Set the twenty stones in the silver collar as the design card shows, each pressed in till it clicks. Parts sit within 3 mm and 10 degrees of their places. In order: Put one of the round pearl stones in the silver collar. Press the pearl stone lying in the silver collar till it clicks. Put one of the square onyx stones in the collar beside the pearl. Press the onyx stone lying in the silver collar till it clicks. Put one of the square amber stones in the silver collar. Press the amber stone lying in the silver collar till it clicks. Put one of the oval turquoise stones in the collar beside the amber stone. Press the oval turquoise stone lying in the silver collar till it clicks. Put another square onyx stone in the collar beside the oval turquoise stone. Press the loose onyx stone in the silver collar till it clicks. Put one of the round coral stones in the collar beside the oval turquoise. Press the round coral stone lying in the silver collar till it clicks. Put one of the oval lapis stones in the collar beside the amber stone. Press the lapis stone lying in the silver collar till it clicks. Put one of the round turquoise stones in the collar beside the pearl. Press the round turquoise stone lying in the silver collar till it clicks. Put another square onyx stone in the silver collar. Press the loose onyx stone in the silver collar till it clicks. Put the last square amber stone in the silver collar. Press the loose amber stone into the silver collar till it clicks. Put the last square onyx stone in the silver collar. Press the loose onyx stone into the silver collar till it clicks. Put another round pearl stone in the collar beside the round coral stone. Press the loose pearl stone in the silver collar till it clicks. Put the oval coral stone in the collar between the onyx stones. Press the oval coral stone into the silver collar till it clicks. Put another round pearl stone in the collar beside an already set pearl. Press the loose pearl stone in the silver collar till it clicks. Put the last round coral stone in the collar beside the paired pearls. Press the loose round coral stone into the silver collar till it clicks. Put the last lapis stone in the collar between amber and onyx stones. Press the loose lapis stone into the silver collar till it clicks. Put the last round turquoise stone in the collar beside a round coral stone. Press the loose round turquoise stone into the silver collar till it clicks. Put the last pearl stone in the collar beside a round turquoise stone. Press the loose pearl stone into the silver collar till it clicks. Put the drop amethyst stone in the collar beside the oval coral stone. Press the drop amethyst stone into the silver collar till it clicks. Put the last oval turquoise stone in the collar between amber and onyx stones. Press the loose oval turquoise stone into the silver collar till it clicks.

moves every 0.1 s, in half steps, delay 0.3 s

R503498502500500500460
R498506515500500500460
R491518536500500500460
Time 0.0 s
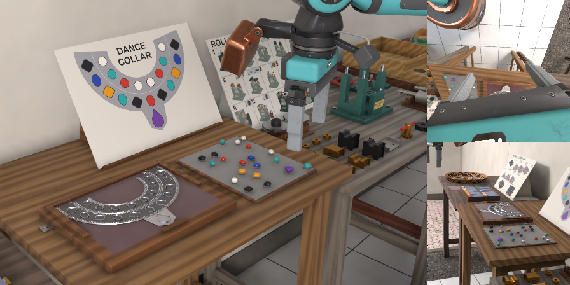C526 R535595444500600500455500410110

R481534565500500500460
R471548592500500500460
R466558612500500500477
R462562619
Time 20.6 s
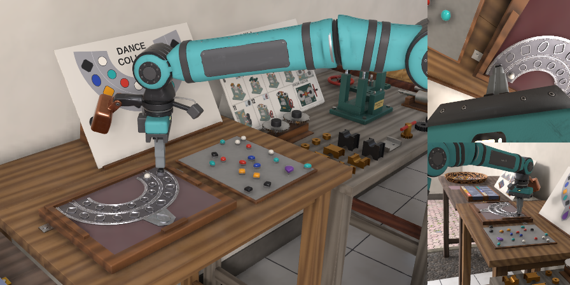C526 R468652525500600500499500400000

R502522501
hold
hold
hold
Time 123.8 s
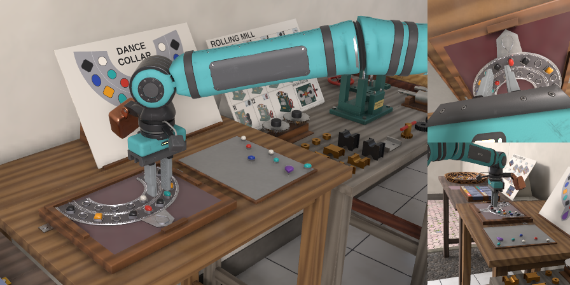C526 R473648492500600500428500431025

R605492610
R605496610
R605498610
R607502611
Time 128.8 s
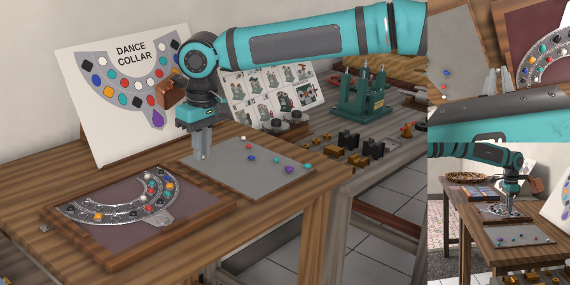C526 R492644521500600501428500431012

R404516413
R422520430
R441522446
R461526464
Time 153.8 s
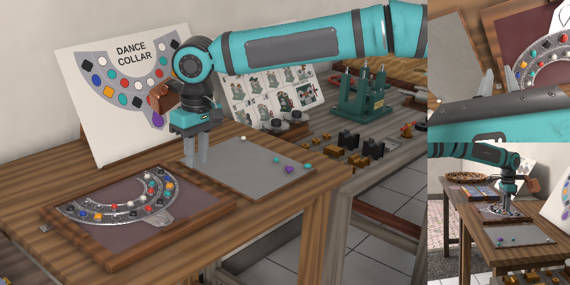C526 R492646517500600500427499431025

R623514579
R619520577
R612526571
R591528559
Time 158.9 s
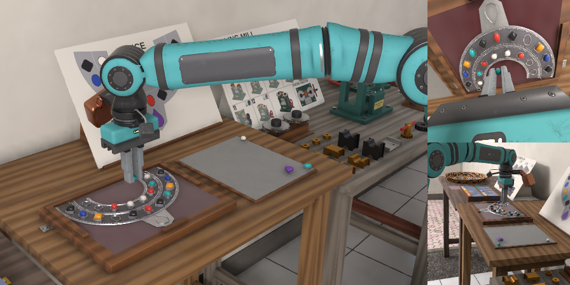C526 R455646496500600500427501431012

R475526483
R489524491
R498522496
R502516501
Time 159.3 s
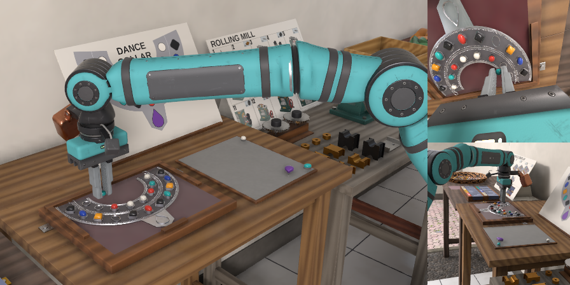C526 R442650488500600500427500431012

R503512502
hold
hold
hold
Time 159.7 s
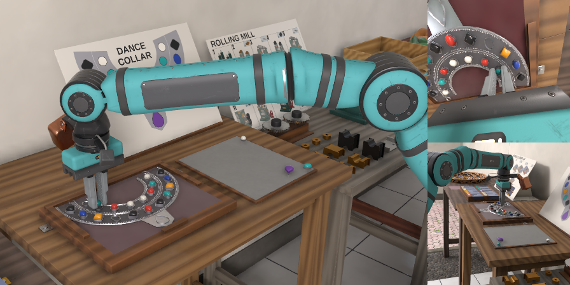C526 R440655486500600500427500431012

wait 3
R503496502
hold
hold
R503498502500500500510
R502498501500500500507
hold
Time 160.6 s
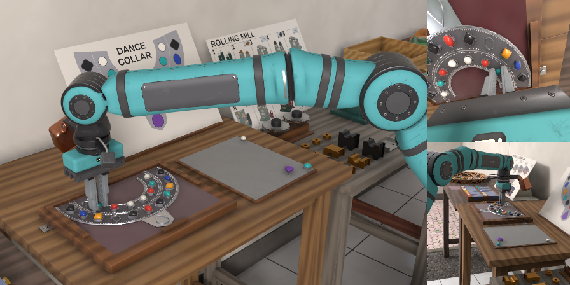C526 R440656487500600500427500431012

R502496501
R503488499
R503474499
R503470499
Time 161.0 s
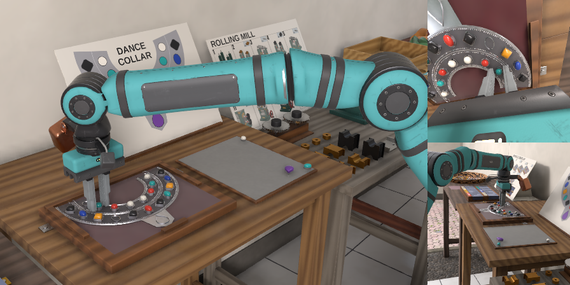C526 R440656487500600500427500431019

R503476499
hold
hold
hold
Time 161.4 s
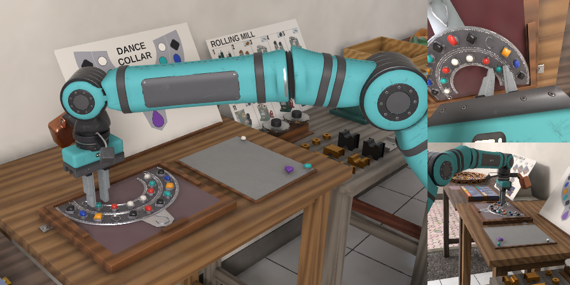C526 R440653487500600500427500431019

R502496501500500500481
hold
hold
hold
R504502500
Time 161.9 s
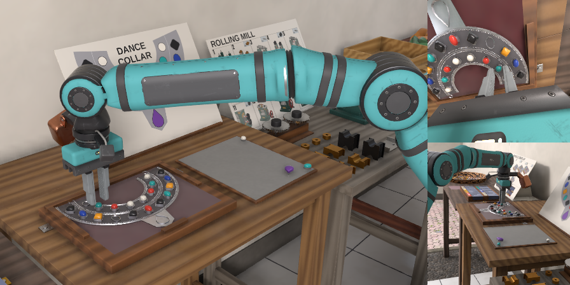C526 R440652487500600500427500431015

R504514500
R502522501
R502524501
R502520501
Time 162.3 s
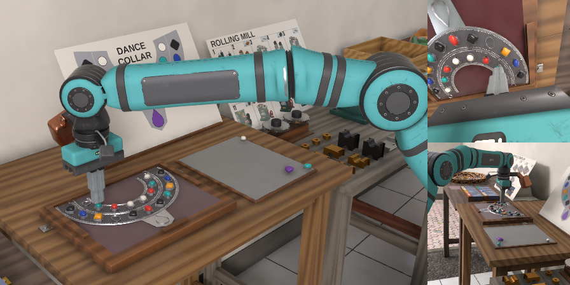C526 R440652487500600500427500431000

R502520501
hold
hold
R502496501
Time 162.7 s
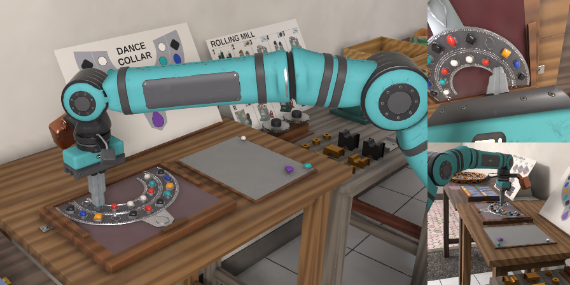C526 R440654487500600500427500431000

R504476505500500500525
R519464523500500500500
R541456544
R569460576
R589468599
R599476616
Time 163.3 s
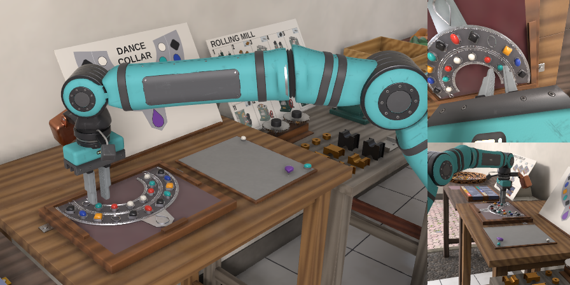C526 R442651488500600500427500431025

R605482619
R605488622
R605490622
R607492623
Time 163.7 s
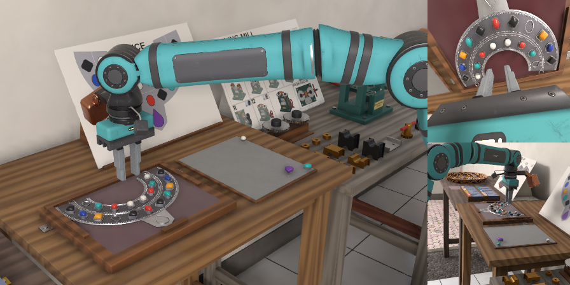C526 R456646505500600500427500431025

R607494623
R607498623
R605502622
R605504622
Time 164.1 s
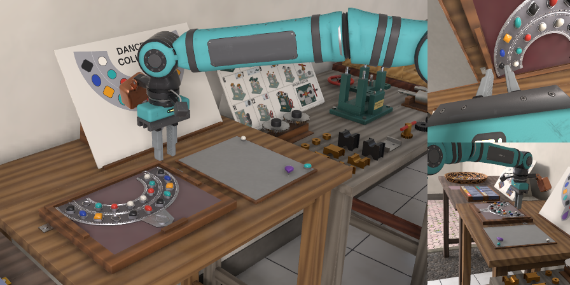C526 R474645526500600500427500431025

R605508622
R605512622
R605516619
R600520615
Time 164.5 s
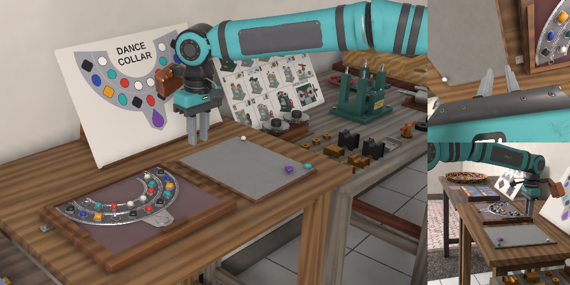C526 R491646547500600500427499431025

R595526607
R579528588
R557530565
R532520537
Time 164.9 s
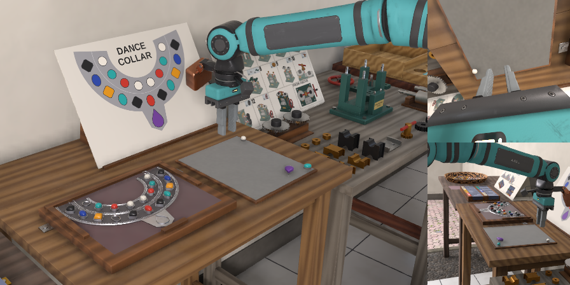C526 R509649567500600500427499431025

R516510516
hold
hold
hold
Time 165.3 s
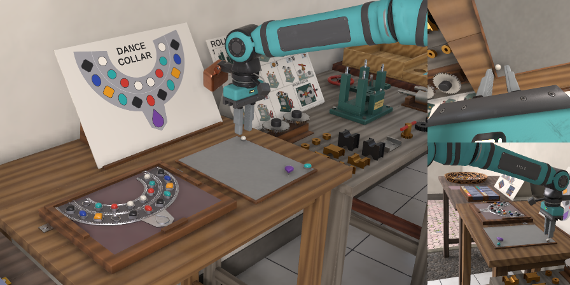C526 R518654578500600500427500431025

hold
hold
R499498497
hold
R499498497
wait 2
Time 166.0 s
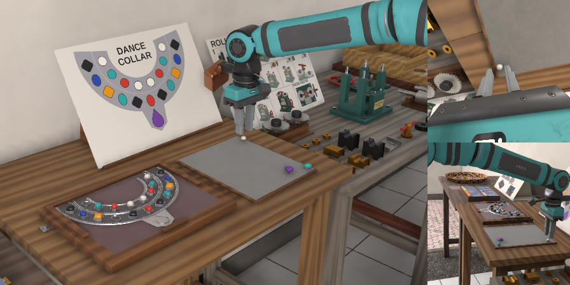C526 R518654578500600500427500431025

R499512497
R499526497
R501530498
R501522498
hold
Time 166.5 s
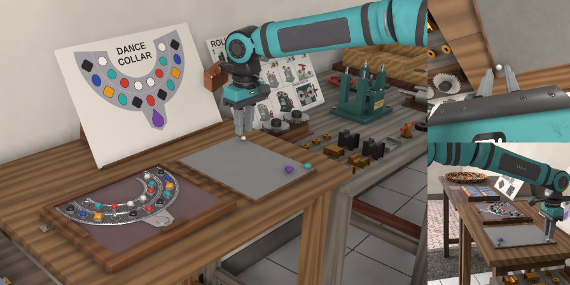C526 R518655578500600500427500431025

R501502498
hold
R501498498500500500475
hold
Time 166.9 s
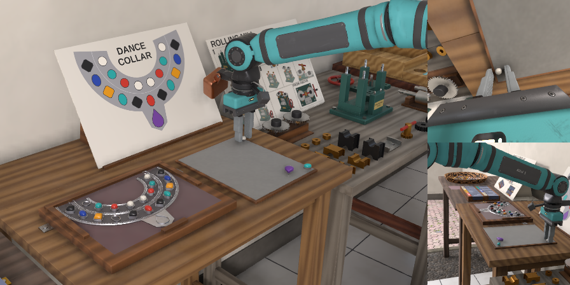C526 R518659578500600500427500431025

hold
hold
R501486498
R501468498
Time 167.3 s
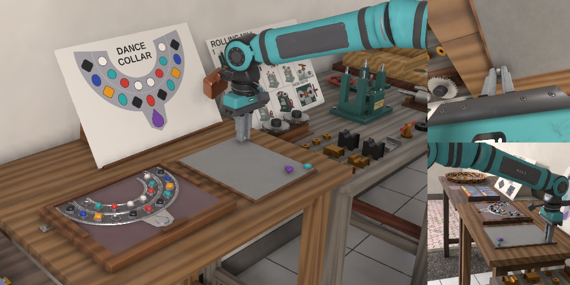C526 R518659578500600500427500431012

R503460499
hold
hold
hold
hold
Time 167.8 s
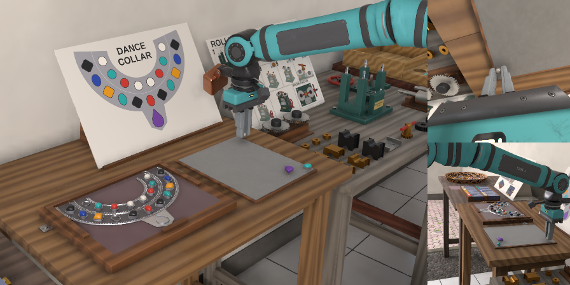C526 R518656578500600500427500431012

R501496498
R499494495
R482482478
R461470459
R434462430
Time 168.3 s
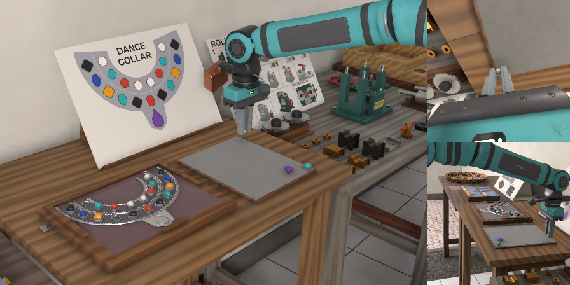C526 R518654578500600500427500431012

R413462407
R397466391
R391472385
R387478383
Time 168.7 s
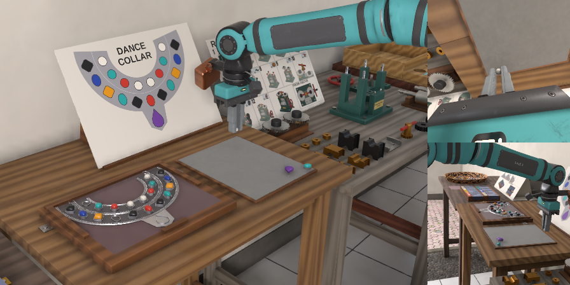C526 R512651572500600500427500431012

R388484381
R388488381
R389492384
R389494384
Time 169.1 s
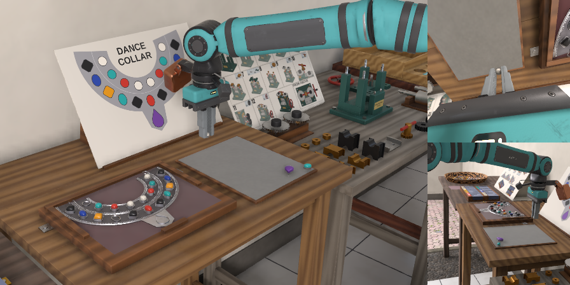C526 R494646554501600501427501431012

R389496384
R389498384
R389500384
R389504384
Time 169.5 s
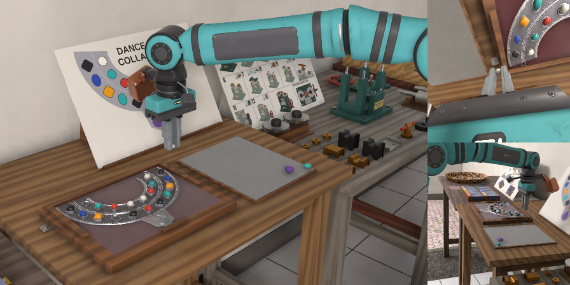C526 R472644531501600501427501431012

R391510385
R398514392
R409516402
R425518421
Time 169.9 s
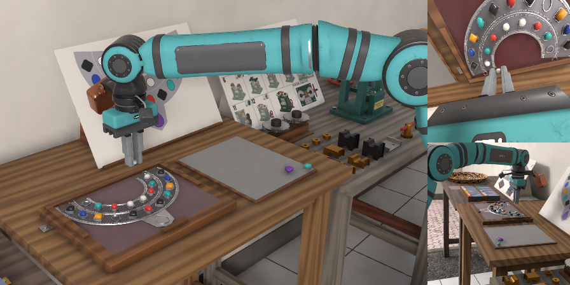C526 R453645511501600501427501431012

R442522440
R463526460
R479526476
R490526490
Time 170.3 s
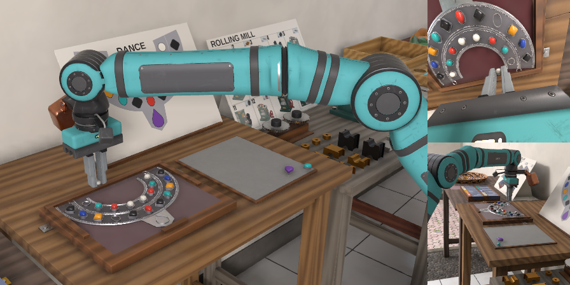C526 R437648495500600500427501431012

R498520496
R501516498
R503512499
hold
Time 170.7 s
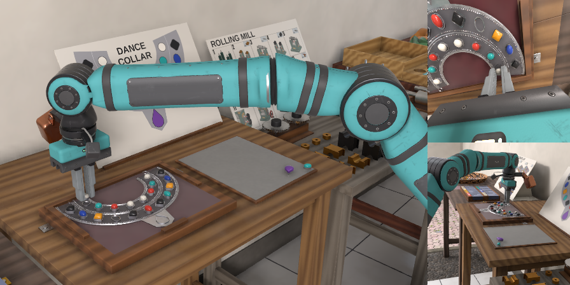C526 R433653491500600500427500431012

hold
hold
R502498501500500500510
R502498501500500500507
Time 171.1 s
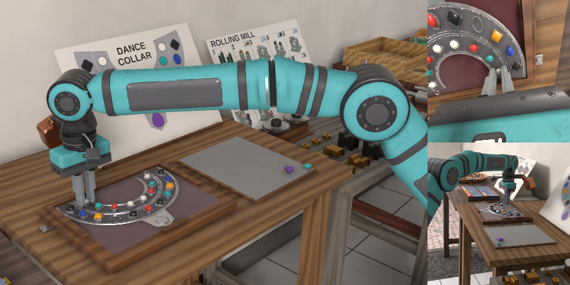C526 R433656491500600500427500431012

hold
hold
R502494501
R503482499
R504470498
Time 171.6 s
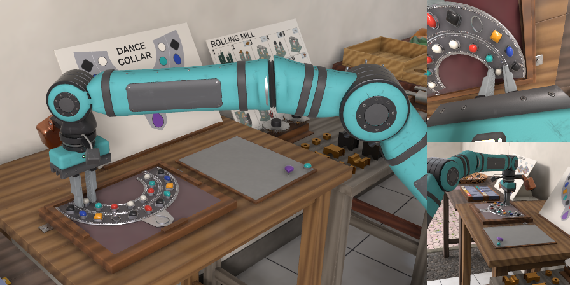C526 R433656491500600500427500431019

R504470498
hold
hold
R502496501
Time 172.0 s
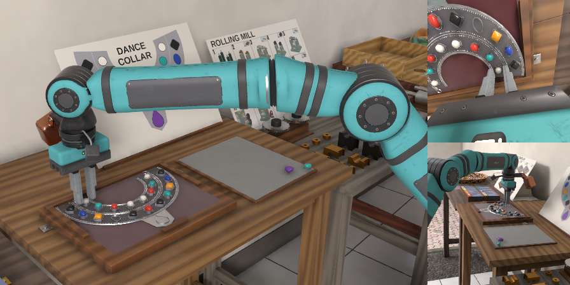C526 R433653490500600500427500431019

R502496501499500502481
hold
hold
R502496501500500500500
R502498501
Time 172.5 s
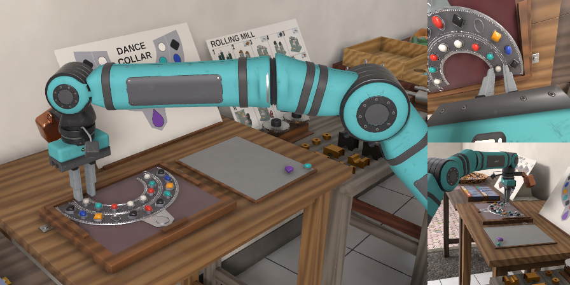C526 R433652490500600500427500431013

R503508499
R504518500
R504524500
R502522501
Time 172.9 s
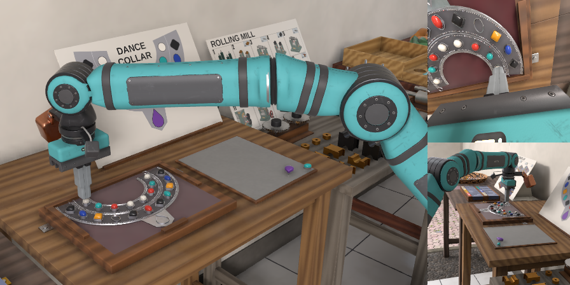C526 R433652490500600500427500431000

R502520501
hold
hold
R502496501
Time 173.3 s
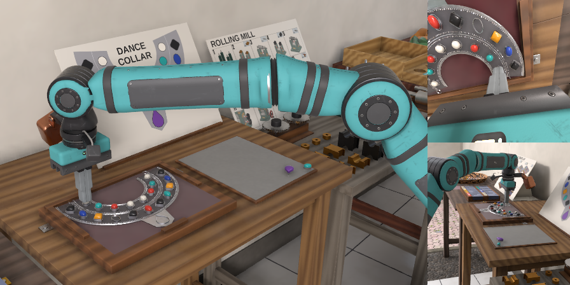C526 R433654490499600500427500431000

R505476503501498498534
R526464510500484500500
R557456521500468500500
R597460537499448502500
R624468550500432500500
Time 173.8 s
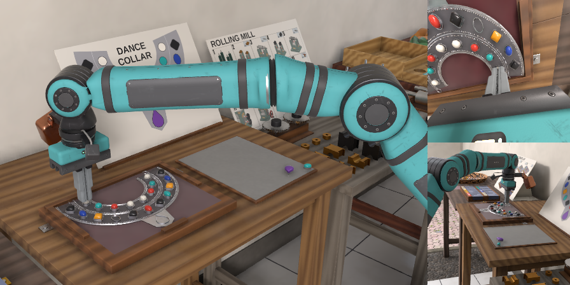C526 R433653490500600500428500431013

R640476557500422500500
R646480558500418500500
R648486559500418500500
R650490560500418500500
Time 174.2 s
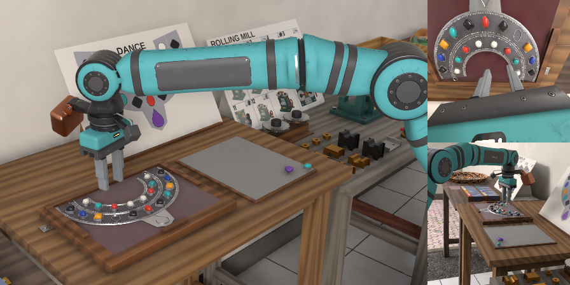C526 R449647497500600500453500412034

R650494560500418500500
R650496560500418500500
R648500559500416500500
R649500557501416498500
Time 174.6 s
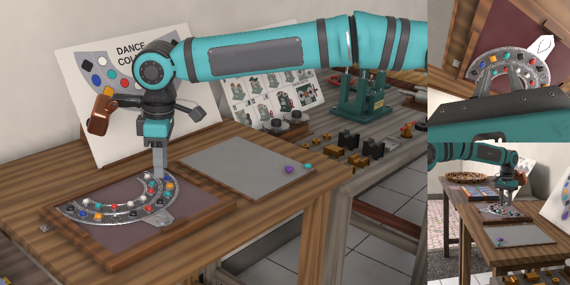C526 R474645507500600500501500400034

R648504559501418498500
R648506559501418498500
R648512559500418500500
R646516558500418500500
